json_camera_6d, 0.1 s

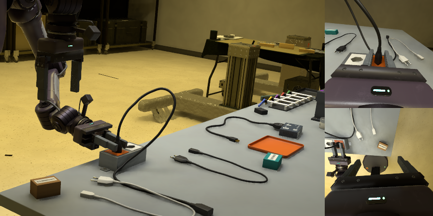R -235 -40 1156, -9 96 25, -43 18 -88, 110. L -122 103 1398, 80 33 -51, -57 15 -80, 32. Camera 1318, 9 -97 -25
{"right": {"position": [-0.235, -0.040, 1.156], "rotation": [0.896, 0.188, -0.402, -0.434, 0.183, -0.882], "gripper": 0.110}, "left": {"position": [-0.122, 0.103, 1.398], "rotation": [0.186, -0.933, -0.308, -0.574, 0.152, -0.805], "gripper": 0.032}}

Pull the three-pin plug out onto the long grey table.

{"right": {"position": [-0.235, -0.040, 1.156], "rotation": [0.896, 0.187, -0.402, -0.434, 0.183, -0.882], "gripper": 0.110}, "left": {"position": [-0.123, 0.108, 1.400], "rotation": [0.186, -0.933, -0.309, -0.574, 0.151, -0.804], "gripper": 0.032}}
